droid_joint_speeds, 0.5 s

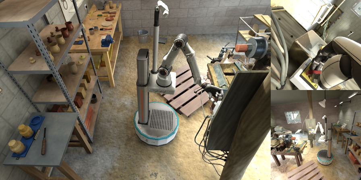R joints 18 12 141 51 -68 -95, 533 -340 244, 14 -99 -1, 96 14 -23, 9, tips 16 49 176, 32 74 176, 10 84 178, -14 57 88, -30 57 79. Torso joints 574. Base. Camera 71 -1328 1387, -17 67 -72, 98 19 -5

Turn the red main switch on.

[0.02, 0.28, -0.01, 0.13, -0.81, 1.05, 1.00, 0.009, 0.001, -0.002, 0.001, 0.006, 0.002, -0.001, -0.002, -0.002, -0.001, 0.003, -0.012, -0.002, 0.004, -0.009, 0.000, 0.000, 0.000, 0.000]
